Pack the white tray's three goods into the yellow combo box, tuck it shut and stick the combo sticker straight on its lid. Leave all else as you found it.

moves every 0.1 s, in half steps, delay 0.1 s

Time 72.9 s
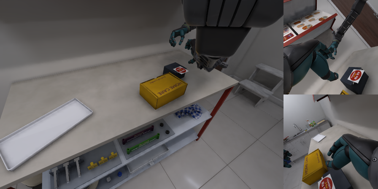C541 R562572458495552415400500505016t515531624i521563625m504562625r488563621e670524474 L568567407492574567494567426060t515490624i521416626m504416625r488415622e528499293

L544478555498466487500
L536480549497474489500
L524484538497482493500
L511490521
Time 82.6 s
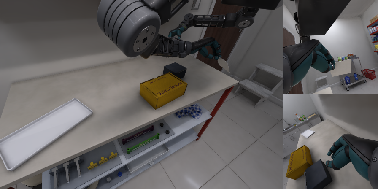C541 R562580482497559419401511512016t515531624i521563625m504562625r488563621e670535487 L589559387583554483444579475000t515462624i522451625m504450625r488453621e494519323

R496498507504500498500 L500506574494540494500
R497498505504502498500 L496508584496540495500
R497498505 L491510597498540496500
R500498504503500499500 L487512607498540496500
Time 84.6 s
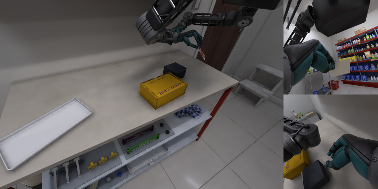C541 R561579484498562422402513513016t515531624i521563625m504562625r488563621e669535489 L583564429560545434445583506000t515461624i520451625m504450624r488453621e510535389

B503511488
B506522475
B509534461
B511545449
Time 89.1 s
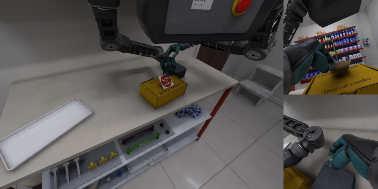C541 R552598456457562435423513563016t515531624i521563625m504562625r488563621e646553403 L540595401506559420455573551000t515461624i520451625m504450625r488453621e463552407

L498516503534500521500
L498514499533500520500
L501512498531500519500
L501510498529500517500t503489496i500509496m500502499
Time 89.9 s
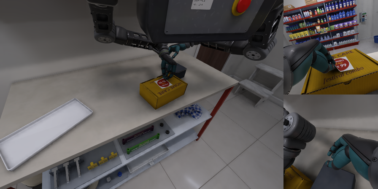C541 R552598456457562435423513563016t515531624i521563625m504562625r488563621e646553403 L539601403489584446442538572000t515462624i522452625m504449625r488453621e457545412

hold
hold
L502500501
hold
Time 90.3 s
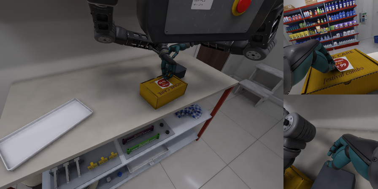C541 R552598456457562435423513563016t515531624i521563625m504562625r488563621e646553403 L539601403489584446442539572000t515461624i520451625m504449625r488453621e457545412

hold
hold
L500500500499492502500
L498498499500486500500
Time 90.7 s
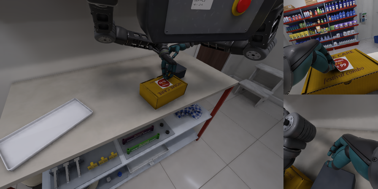C541 R552598456457562435423513563016t515531624i521563625m504562625r488563621e646553403 L539601403489584446442539572000t515461624i520451625m504449625r488453621e457545412

L495498497506490490500
L493498496514498480500
L494500494517504475500
L494500494516504473500
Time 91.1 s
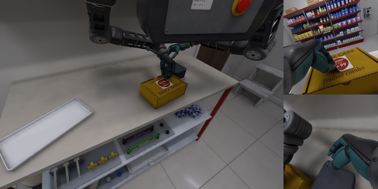C541 R552598456457562435423513563016t515531624i521563625m504562625r488563621e646553403 L539601403499587451441539571000t515461624i520451625m504449625r488453621e452545410

L491502495515504474500
L491504495514504476500
L493508496513504478500
L496510495511502481500
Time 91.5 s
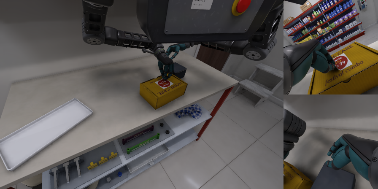C541 R552598457457562435423512563016t515531624i521563625m504562625r488563621e646553403 L538601402514591461451541577000t515461624i520451625m504449625r488453621e445545407

L496510495i500509496m500503499
hold
hold
hold
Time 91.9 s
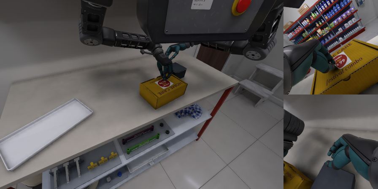C541 R552598457457563435423513563016t515531624i521563625m504562625r488563621e646553403 L537602402520591465454541579000t516461623i521451625m504449625r488453621e443546404

Lt501492498i499506498m500502499
L499508495502500504500t500497499i499502499m500501499
L501506494511502509500t500501500i500499500m500499500r500499500
L502504492519502516500t501503500i500497500m500497500r500496500
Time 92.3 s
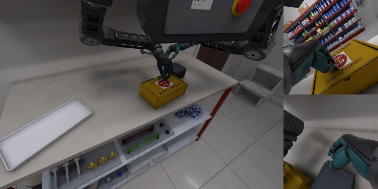C541 R552598457457563435423513563016t515531624i521563625m504562625r488563621e646553403 L537602402519592466454539580000t515461624i521450625m503449625r488453621e443546404

L505502491524502522500t501505500i501495500m500495500r500494500
L505502491527502525500t501511501i501484501m500488500r500487500
L507504492528502526500t501512501i500489500m500490500r500490500
L506504494530502525500t500510501r500490500
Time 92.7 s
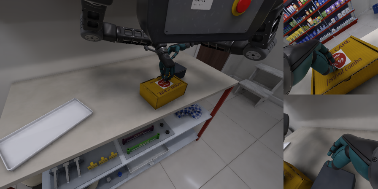C541 R552598456457562435423513563016t515531624i521563625m504562625r488563621e646553403 L538603402503598482451517585014t515469624i522439626m504440625r488444621e444542409

L505506496530502525500t501507500
L505508496528502524500t501505500i499500500m501498501
L504508498519502516500t501498500r500502500
L500508500t501489499i499502500m500499501r500505500
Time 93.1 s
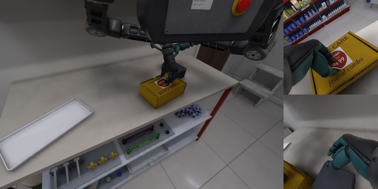C541 R552598456457562435423513563016t515531624i521563625m504562625r488563621e646553403 L538604401488599500451494587024t515476624i521437625m504439624r488437621e449538415

Lt501484497i500504499m500500501
Lt501482496i500506498m500502500
hold
L498510496499500502500
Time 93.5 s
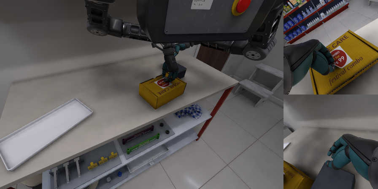C541 R552598457457563435423513563016t515531624i521563625m504562625r488563621e646553403 L539604402486599504452489587004t515461621i521442623m504440623r488441621e450538416

Lt501499500
L496506502t501505501i500496501m500494502r500495501
L494504506t500516503i500488502m499488503r500490501
L493504508t500523504i500483502m499484503r500486501
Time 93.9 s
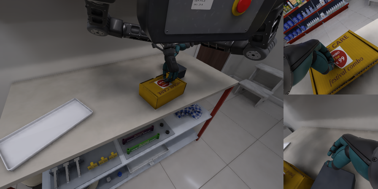C541 R552598456457562435423513563016t515531624i521563625m504562625r488563621e646553403 L539604402485599504452489587003t515459621i521441624m505441623r488441621e450538416

L494506506t499521503i500485501
L494504506t499519501i500484502m500484503r500489501
L493504508t499518500i500484502m500483503r500487501
L495506504t499506500i501486501m500485503r499487501
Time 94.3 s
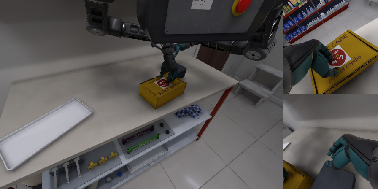C541 R552598456457562435423513563016t515531624i521563625m504562625r488563621e646553403 L538603403486599504452489587032t515478624i521431624m504432623r488431621e449537416

L498506499t500498500i501489501m500487503r499490500
L499494497t500495500
L500482493497500501500m500490503r500496501
L499484478492500498500i500502500r500504501
